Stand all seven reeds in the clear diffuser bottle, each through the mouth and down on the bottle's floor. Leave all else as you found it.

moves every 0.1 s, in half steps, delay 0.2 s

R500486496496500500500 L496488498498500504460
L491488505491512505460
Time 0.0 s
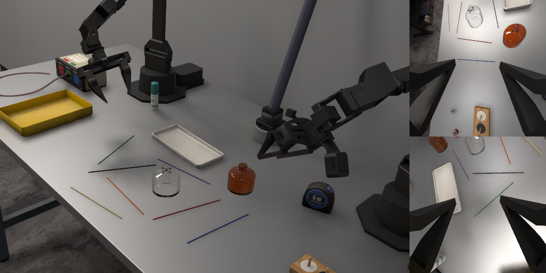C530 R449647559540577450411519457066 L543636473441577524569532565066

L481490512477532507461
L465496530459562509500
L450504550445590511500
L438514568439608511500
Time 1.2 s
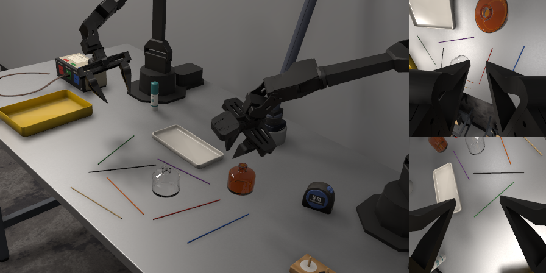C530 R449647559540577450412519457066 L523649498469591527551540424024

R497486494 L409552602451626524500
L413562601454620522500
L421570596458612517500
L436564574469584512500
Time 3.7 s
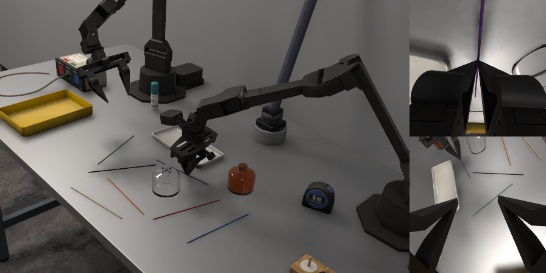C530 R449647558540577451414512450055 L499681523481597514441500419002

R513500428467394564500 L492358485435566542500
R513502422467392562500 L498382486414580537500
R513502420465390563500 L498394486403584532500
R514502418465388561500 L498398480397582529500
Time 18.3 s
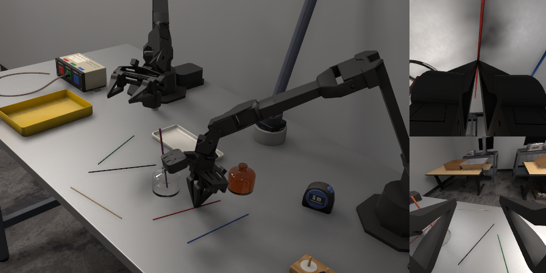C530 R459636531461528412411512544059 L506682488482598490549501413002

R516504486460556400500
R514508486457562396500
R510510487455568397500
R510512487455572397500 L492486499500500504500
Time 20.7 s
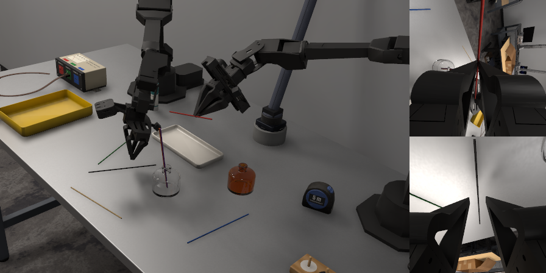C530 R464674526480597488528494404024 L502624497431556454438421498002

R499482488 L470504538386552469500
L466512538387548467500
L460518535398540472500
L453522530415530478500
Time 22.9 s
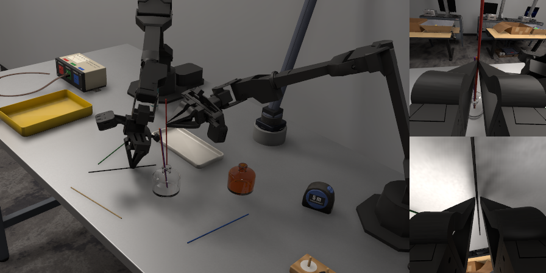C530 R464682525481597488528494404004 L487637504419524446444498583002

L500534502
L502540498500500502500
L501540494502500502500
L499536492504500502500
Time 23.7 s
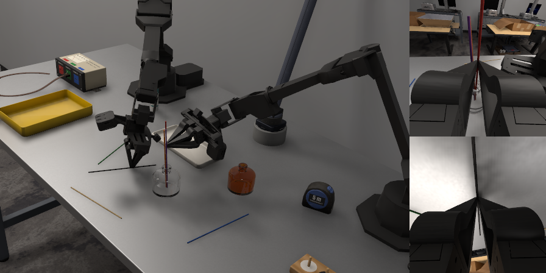C530 R464682525481597488528494404002 L487651504420526446444497583002

hold
hold
hold
L498488496500500504510
L498488496500500504508
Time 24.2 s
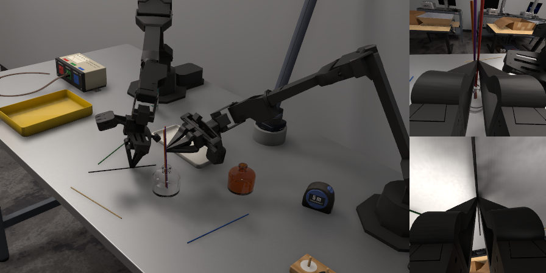C530 R464682525481597488528494404002 L487653504420527446444497583002

hold
hold
hold
hold
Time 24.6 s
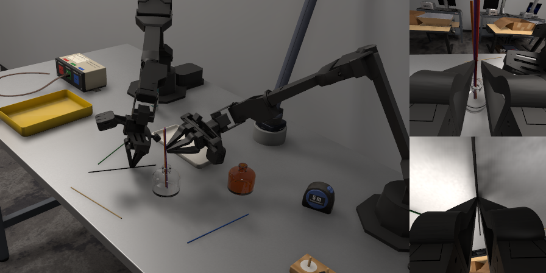C530 R464682525481597488528494404002 L487653504420526447444496583010

R495488495 L504472503503500506500
R497482494496502500500 L512456513503500508500
R501454492490500499500 L519444522505502509500
R507418491484500500500 L524428533505508511540
R520370500476496499500 L526402535507516511540
R533330506468488500500 L531380524509524509540
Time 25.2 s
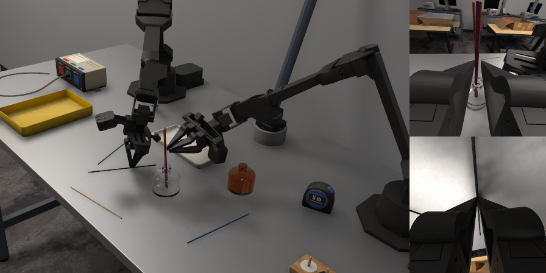C530 R464681526481597488528494404002 L488652505420526447444496583011

R548316510465464512500 L562380495506530501540
R555322507467434530500 L598398464503532494532
R555342501474410551500 L620426441501528488500
R550362496480396567500 L619446435501524488500
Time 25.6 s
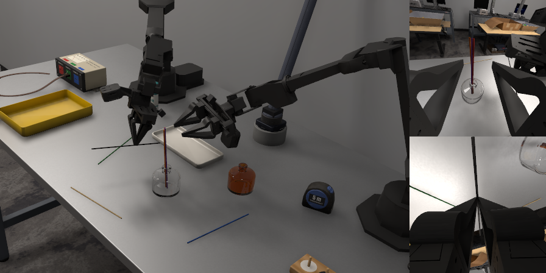C530 R468661527480595474538483409002 L495640508414528458455493589047

R543380493485392578500 L595460452501520492500
R537392491490394584500 L567466472504518498500
R535402490495396589500 L539472485
R533408488499400593500 L519476492
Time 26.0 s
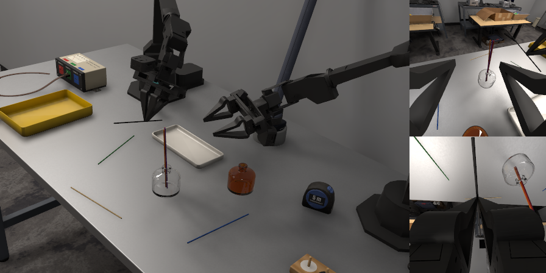C530 R475644526469583453584502446002 L512634500411535470467497594066

R533414486502404597500
R531420486504408600500
R531424486504410602500
R530430484507414606500
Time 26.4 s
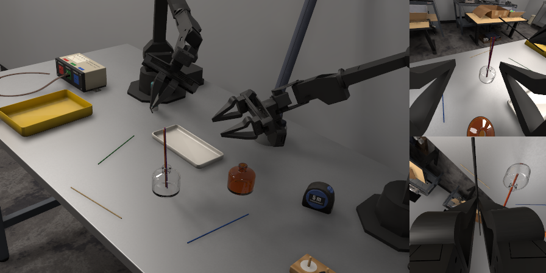C530 R480634524461566436587550499002 L516633499411537474470496595066

R530436484509418608500
R530442482511422611500
R532456480514426613500
R530470478516430617500
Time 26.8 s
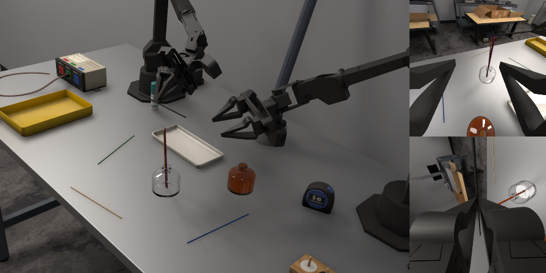C530 R484629522461549422535586537002 L516633499411537474470496595066

R527480477516434617500
R525490475519436621500
R525498473519438623500
R523504471519442621500
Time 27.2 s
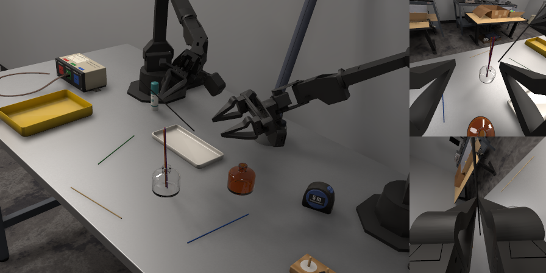C530 R488626518466535413461579547002 L516633499411537474470496595066

R516512464516448613500
R509516459514458599500
R503518459508472568500
R498510466504486536500
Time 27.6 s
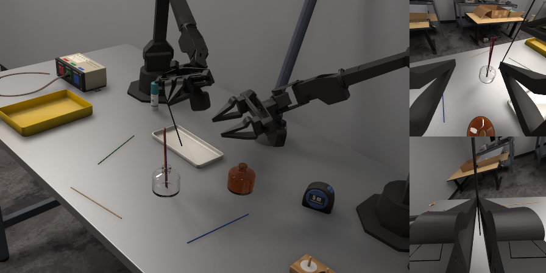C530 R492629513476526406410529531002 L516633499411537474470496595066

R497494474
hold
R497478488494500503500
hold
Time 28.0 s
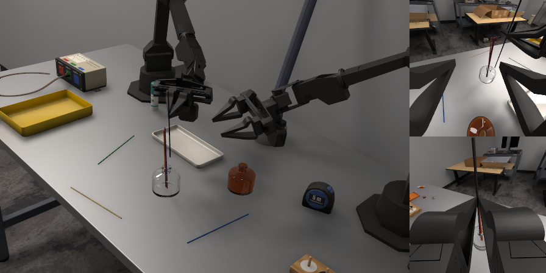C530 R493634509479527406403507524002 L516633499411537474470496595066

hold
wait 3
R494474483
R491476473492500503500
R488482471
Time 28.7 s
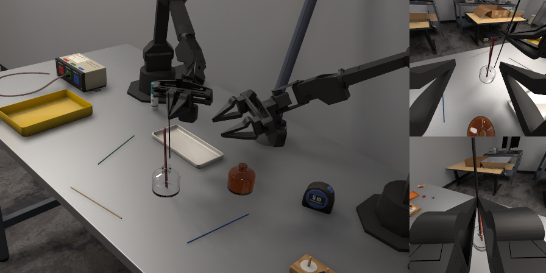C530 R493635509479527406403506523002 L516633499411537474470496595066

R487488475494502501500
R490496483
R493502493496502498500
R498510496
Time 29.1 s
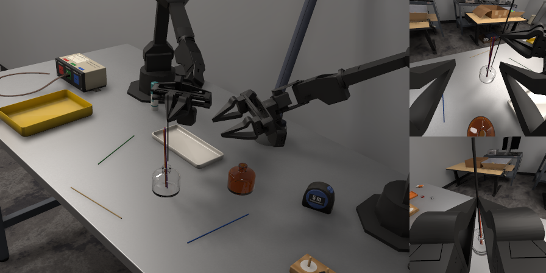C530 R492636506479526406403505523002 L516633499411537474470496595066

R500518500
R500530502498502500500
R502538502
R498540500500500498500
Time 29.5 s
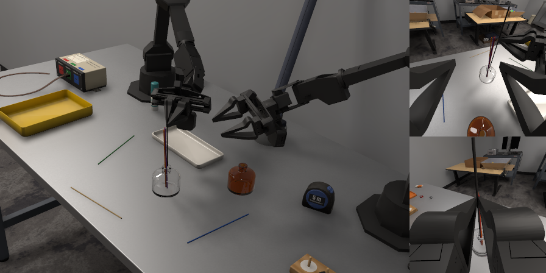C530 R492639506479526406403506524002 L516633499411537474470496595066

R492542501500500496500
R490538499500500496500
R486532500
R486522498498502498500
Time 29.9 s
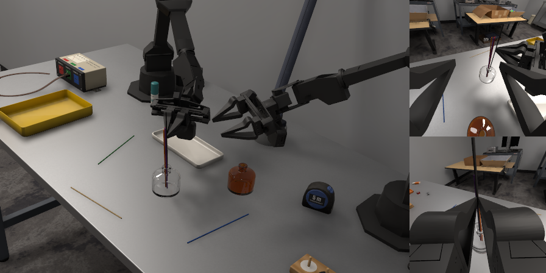C530 R492647506479527406403507524002 L516633499411537474470496595066

R490514499
R494504499
hold
hold
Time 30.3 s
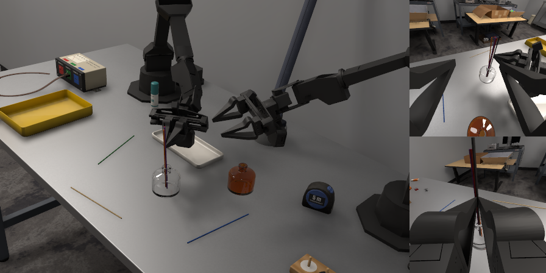C530 R491654506479528406403508524002 L516633499411537474470496595066

hold
R496488498498500500510
R496488498498500500508
hold
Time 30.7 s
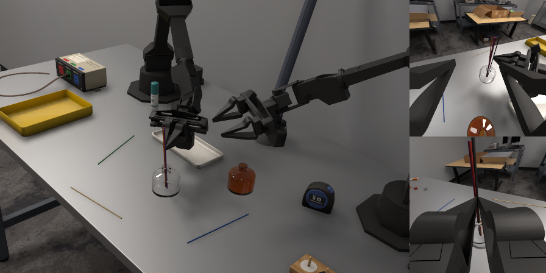C530 R491655507479528406403508524002 L516633499411537474470496595066

hold
hold
hold
R501470506494502499500 L497484494521488508460
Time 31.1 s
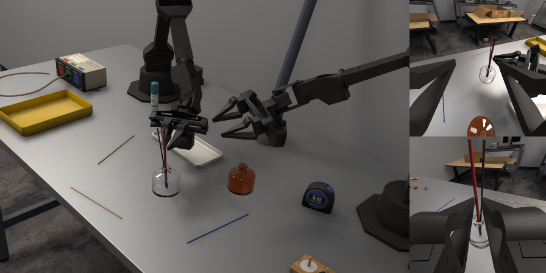C530 R491655507479529407403508524009 L516633499411537474470496595066

R504456518492500497500 L495488493543474509460
R506448532 L496496484572456512460
R505438544492498499540 L498504480592442513500
R477428559494502499500 L501512474602432514500
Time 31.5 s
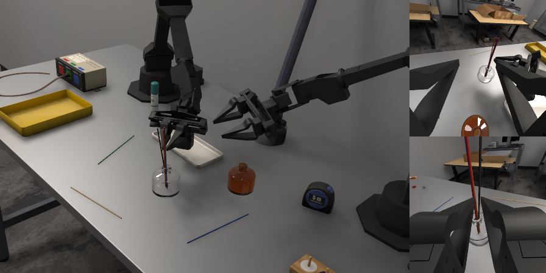C530 R490656508478529407403508525009 L516634498412539472463483591051

R440420574494506499540 L504518467605424516500
R396406577492516499540 L504520465603418516500
R361400571488522499538 L504520463601416516500
R351404564486526498500 L504522463598412514500
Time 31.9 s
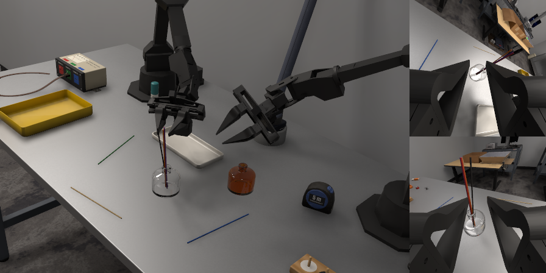C530 R487649518478529407404508525033 L518639494422552466438439550024

R364412561486526498500 L504526463596410515500
R397426549486520498500 L504528463592406515500
R432440536488514499500 L504528465590404515500
R462456523 L504530465587400516500
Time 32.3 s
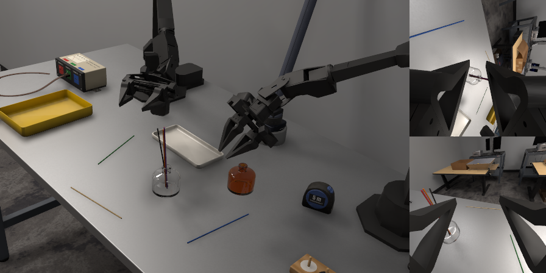C530 R465638528466525410408510538066 L520645489436567463435427479024

L504532465584396514500
L504534465580394511500
R492476503 L504536465576394509500
L504540465573392507500
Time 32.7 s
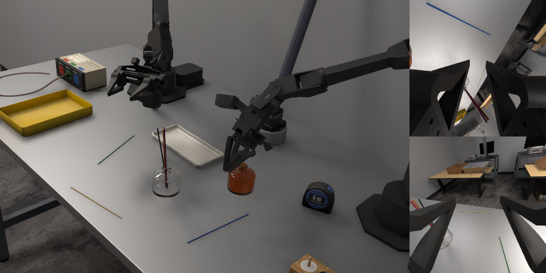C530 R459634531462524411410511541066 L522653483452581467470449419024

L504544465569388506500
L504554467564388500500
L503560471558398495500
L498556480539426493500
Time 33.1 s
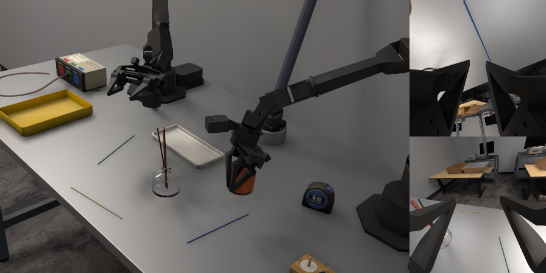C530 R459634531462524411410511541066 L524662478468592477527486405024

L492542487523458493500
L489520495
hold
hold
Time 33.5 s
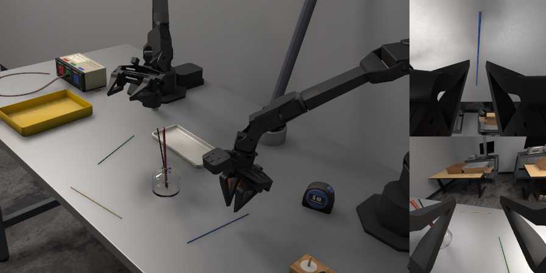C530 R459634531462524411410511541066 L526673475482597487561501421024

hold
L487510493498498504496
L489530493498498502492
L491542491
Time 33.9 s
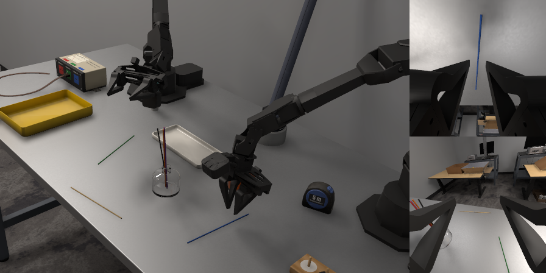C530 R459634531462524411410511541066 L526674475483598488562501422024

L495540491
L495528491
L495516493500498502484
L495502495
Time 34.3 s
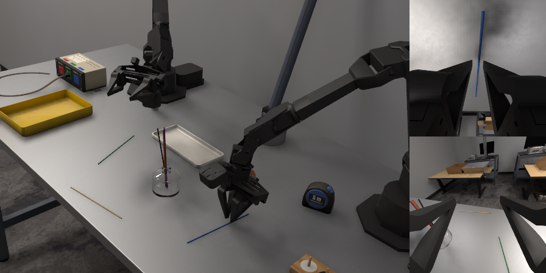C530 R459634531462524411410511541066 L525681475483598487562501422016

hold
L496496497
hold
hold
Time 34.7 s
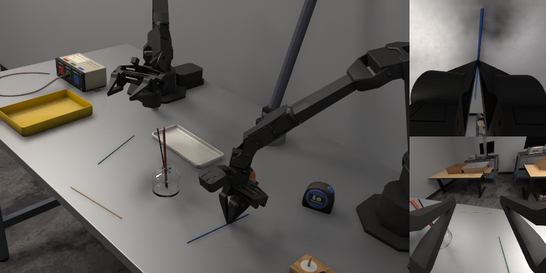C530 R459634531462524411410511541066 L525682474483598487562501422002

L494468503491518505500
R494478501494504499460 L491440509481542508500
R487486492495516489460 L488412520464576506500
R478496481495532474460 L483394530450602504500
R463514464497554456500 L476388537440616501500
R452530453499572438500 L469388540433620498500
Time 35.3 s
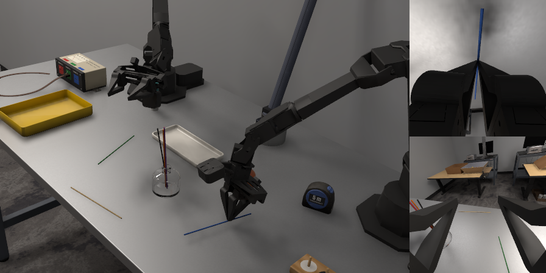C530 R458635532460524412411512544055 L525678474480596483547494412002

R443544446499584424500 L467392540427618497500
R442550440500588415500 L463394541423616493500
R440552437499586407500 L457394545420612491500
R440552433498582402500 L451396548416608488500
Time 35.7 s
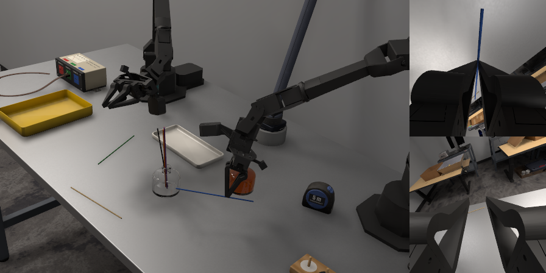C530 R451640526442539429437533570024 L522665480468589468483461409002

R445552428494576398500 L447404549412604484500
R456550421491568392500 L445412549405600481500
R467548413489556389500 L441416547401594480500
R476546404486544385500 L439420548395588478500
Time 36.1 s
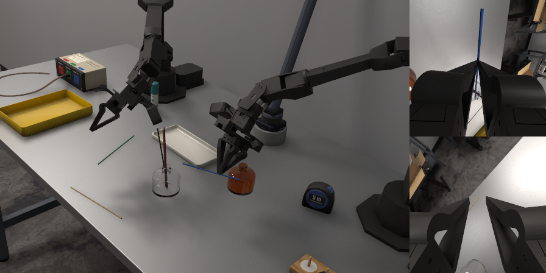C530 R442652516444571457496549587024 L517653486452575455434435462002

R484546401481532390500 L434414550391582479500
R493544404480522402500 L430410553387576479500
R501536423482512432500 L422406558383568482500
R510522446487504461500 L417408562387560485500
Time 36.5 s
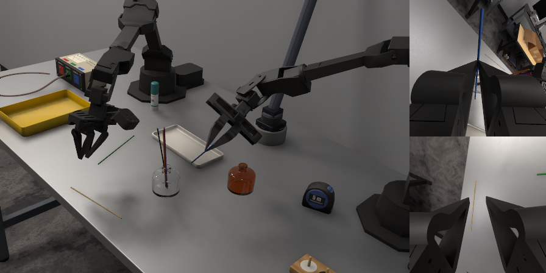C530 R438664503484592465547538579024 L509643493436555446423448537002

R512502464 L417422566419542498500
L425440561459524507500
L440462539485510510500
L456478517495502509500
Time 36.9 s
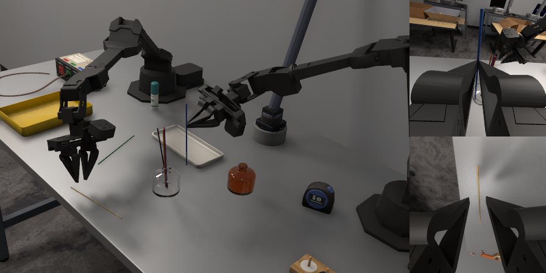C530 R438673495510592461561525575024 L497633501422530445441494581002

L472484503
hold
L489478493501498506500
R503472490
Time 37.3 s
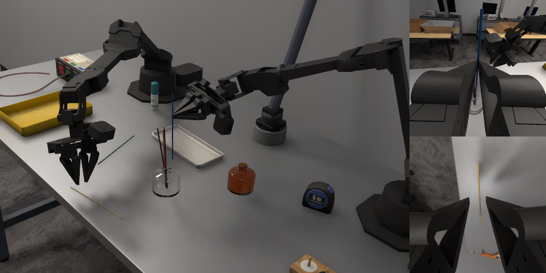C530 R439673494511591461562525575024 L490632506419525447444499583002

hold
hold
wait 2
R504488485494500501496 L487476492
R504504483494500501492 L480476486502500504500
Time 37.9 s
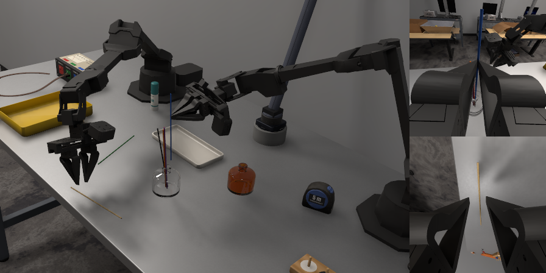C530 R439673494511591461562525575024 L489632506419525446444499583002

R506516481 L478482485
R508514479 L482490484
R508504481 L491498489
R508494481492498501484 L496502497
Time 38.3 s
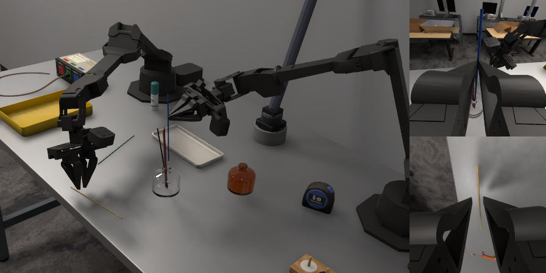C530 R438678494510591461562525574016 L487632505419525447444499583002

R508480483 L500510500500500504500
R508476483 L502522504
L502532504
L503534506
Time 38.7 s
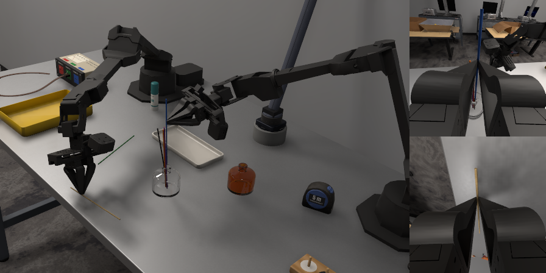C530 R439680493510591460562525574002 L487635504419525447444498583002

L501524506
hold
hold
L501488506
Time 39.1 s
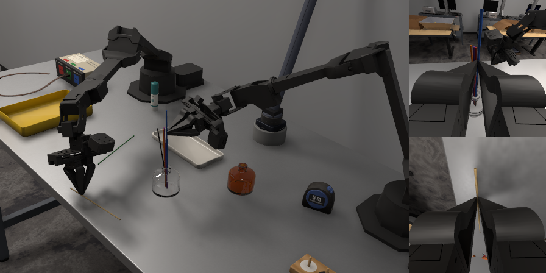C530 R438680493510591460562525574002 L487642504420526446444498583002

L501490506
L500506500502500504500
L500522496
L499530494504500502500
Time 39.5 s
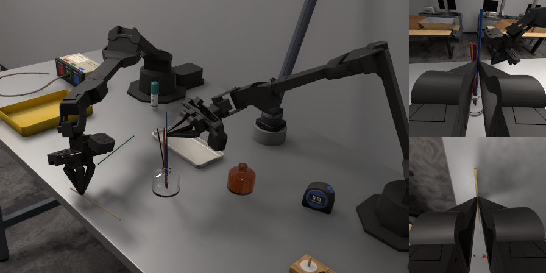C530 R439680493510591460562525574002 L487643504420526446444498583002

L499530492
L497520492
L497512494
hold
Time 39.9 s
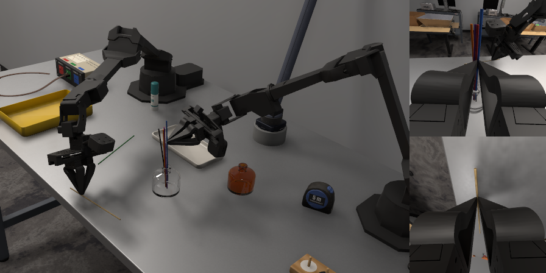C530 R439680493510591460562525574002 L487649504420527447444497583002

hold
L498490496
hold
L498488496500500504510
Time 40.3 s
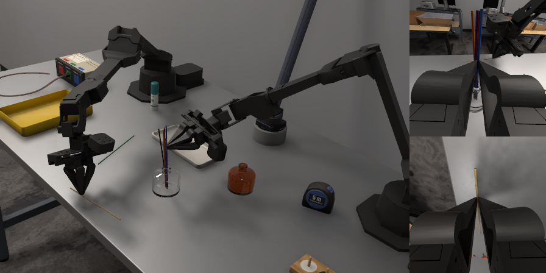C530 R439680493510591460562525574002 L487651504420527447444497583002

L498488496500500504508
hold
hold
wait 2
R503446492491496509500 L504474503503500506500
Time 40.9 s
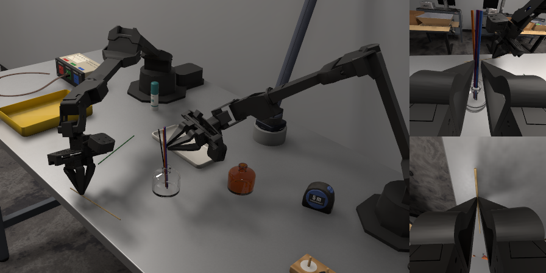C530 R439680493510591460562525574002 L487651504420527447444497583010

R502412498490492519500 L511460511503500508500
R505372522491482539500 L519448522505502509500
R515334544491472559500 L526432529505508509540
R534312564493458579500 L535408524509522507540
R553312576495446591500 L551392508512534501540
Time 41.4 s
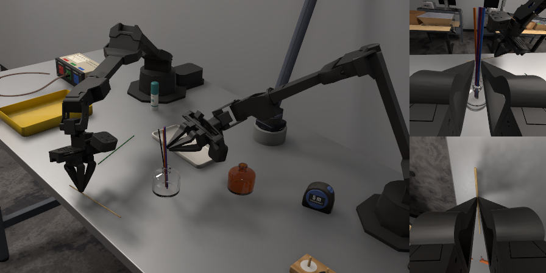C530 R438678494505592462558529576002 L488651504420527446444497583010

R574320582494434599500 L582396480513542492540
R586328582492426604500 L611412454513542488535
R599338569491420606500 L627436432511536489500
R613348553488414604500 L622452429509528491500
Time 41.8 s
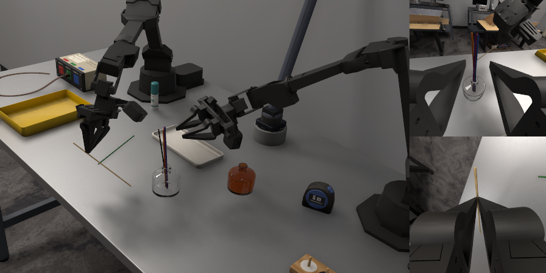C530 R444655506474588460520545587001 L496641507414532461457494590040

R629366535486412600500 L593462438507520495500
R645382519481410595500 L561468450506512499500
R653408498482416587500 L530474468
R653434482483424577500 L514478482502504504500
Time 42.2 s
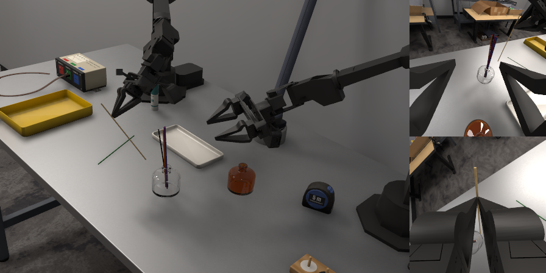C530 R461636515452565441455539580001 L514635497411540478473492596066

R633448468485440560500
R606458463485456542500
R566478462489474525500
R534480466491488511500
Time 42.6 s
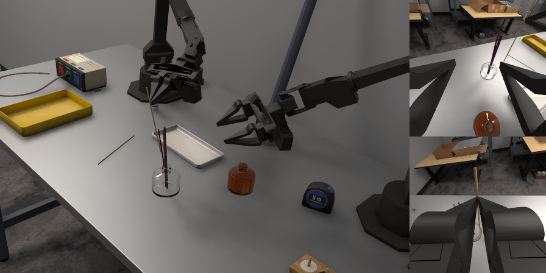C530 R484627513460541418415515550001 L518634494411541482476490596066

R515480474
hold
hold
hold
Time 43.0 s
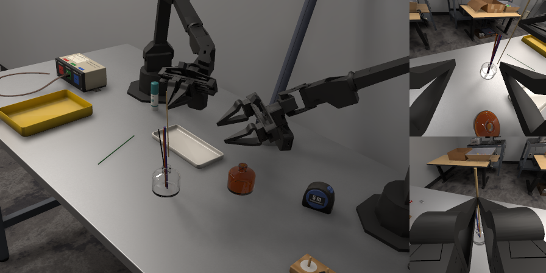C530 R492628509464535413409507540001 L518634494411541482476490597066

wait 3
R498476486492500501500
R497478476
R495482474
R493486477
